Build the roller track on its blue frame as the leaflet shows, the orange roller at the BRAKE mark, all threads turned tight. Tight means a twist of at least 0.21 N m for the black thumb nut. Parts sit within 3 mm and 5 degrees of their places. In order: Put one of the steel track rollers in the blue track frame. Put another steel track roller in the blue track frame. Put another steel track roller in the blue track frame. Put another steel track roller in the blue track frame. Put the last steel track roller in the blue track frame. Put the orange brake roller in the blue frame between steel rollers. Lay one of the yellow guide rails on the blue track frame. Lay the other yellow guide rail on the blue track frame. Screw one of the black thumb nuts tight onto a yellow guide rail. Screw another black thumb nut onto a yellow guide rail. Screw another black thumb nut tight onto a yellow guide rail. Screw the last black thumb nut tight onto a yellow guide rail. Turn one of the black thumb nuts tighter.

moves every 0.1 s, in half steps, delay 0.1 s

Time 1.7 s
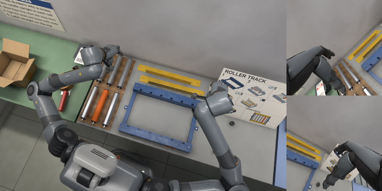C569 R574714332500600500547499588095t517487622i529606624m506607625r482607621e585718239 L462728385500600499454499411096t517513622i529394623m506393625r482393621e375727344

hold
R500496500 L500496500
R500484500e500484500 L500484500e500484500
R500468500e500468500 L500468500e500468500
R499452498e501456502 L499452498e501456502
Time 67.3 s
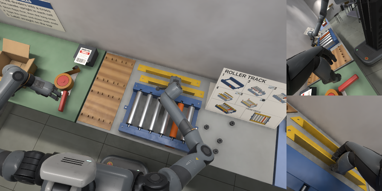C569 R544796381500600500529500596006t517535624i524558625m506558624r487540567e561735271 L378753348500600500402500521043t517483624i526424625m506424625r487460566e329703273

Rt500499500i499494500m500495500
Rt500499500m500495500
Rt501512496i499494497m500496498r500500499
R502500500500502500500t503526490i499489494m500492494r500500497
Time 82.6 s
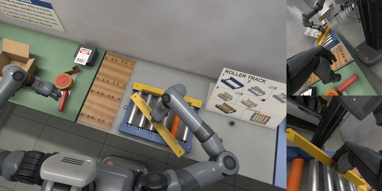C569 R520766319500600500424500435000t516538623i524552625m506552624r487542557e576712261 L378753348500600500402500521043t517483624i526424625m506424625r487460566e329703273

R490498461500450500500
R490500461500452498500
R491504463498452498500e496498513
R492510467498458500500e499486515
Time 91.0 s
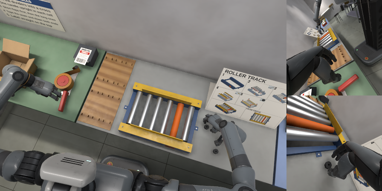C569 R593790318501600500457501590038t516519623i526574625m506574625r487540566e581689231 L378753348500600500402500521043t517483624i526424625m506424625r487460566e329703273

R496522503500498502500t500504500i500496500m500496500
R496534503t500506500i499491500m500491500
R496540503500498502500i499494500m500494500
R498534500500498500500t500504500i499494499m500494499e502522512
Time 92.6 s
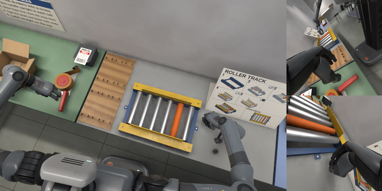C569 R591789322500600500449500586019t516528623i525564624m506564624r487540560e581692233 L378753347500600500402500521043t517483624i526424625m506424625r487460566e329703273

R472452587500460500500t502515496i499492498
R470470589500458500500t502514496m500493497r500501498
R472480585500458498500t502513497i500493498r500501498e488550588
R476484576500462498500t501512497i500494498m500494498e483538589
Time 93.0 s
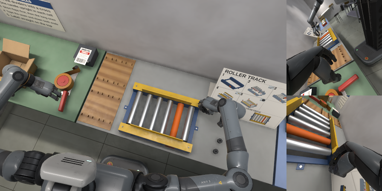C569 R585779340500600500426500568019t517528623i525564625m506564624r487542557e581701245 L378753348500600500402500521043t517483624i526424625m506424625r487460566e329703273

R482486554500474500500r500501499
R488490533500484500500
R496496513
Rt501514496i499493498
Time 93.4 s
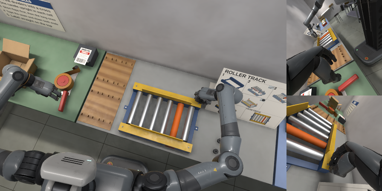C569 R581777351501600500415501553020t516528623i525564624m506564624r486543556e578707259 L378753348500600500402500521043t517483624i526424625m506424625r487460566e329704273

hold
hold
Rt502515496m500492497
Ri499492498
R500502500
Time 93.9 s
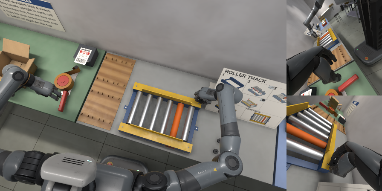C569 R582777351501600500416501554019t516528623i525564624m506564624r486543556e578707260 L378753348500600500402500521043t517483624i526424625m506424625r487460566e329704273

R498506498
R494510499
R491514498
R491516496
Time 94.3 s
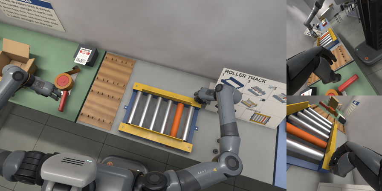C569 R581779351501600500416501554019t516528623i525564625m506564624r486543556e578708260 L378753348500600500402500521043t517483624i526424625m506424625r487460566e329704273

R495512497t501514496i499493498m500493497
R498508500
R500506502
R498506502
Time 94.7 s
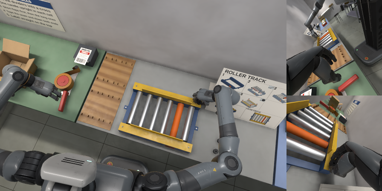C569 R580781350501600500416501554019t516528623i525564625m506564624r486543556e577709259 L378753348500600500402500521043t517483624i526424625m506424625r487460566e329704273

R498504502
R498504502
R498504502t502516496
R498506502500502500500
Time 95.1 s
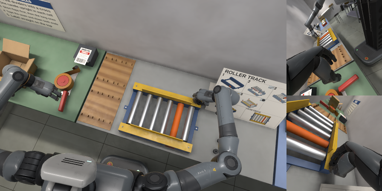C569 R580782350501600500416501554019t516527623i525564624m506563624r486543556e577709260 L378753347500600500402500521043t517483624i526424625m506424625r487460566e329704273

R498506502500524500500t502517495i499492498
R498506502500548500500t502518495
R500506502500570498500 L500500500
R500506502500582498500t502517495
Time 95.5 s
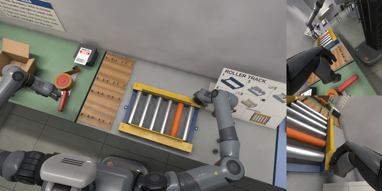C569 R580782350501600499431501572019t517527623i525563624m506563623r486543556e579708256 L378753347500600500402500521043t517483624i526424625m506424625r487460566e329704273

R500506500500576500500e510454459
R498504500502564502500
R498502502502540502500
R498496500 L502500502
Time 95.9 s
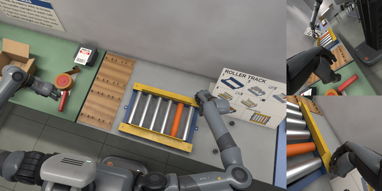C569 R580782351501600499475501597019t516527623i525563624m506563623r486543556e581699247 L378753347500600500402500521043t517483624i526424625m506424625r487460566e329704273

hold
L500500502
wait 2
Rt502513497i500495498m500496499
Rt501505499i500498499m500498499
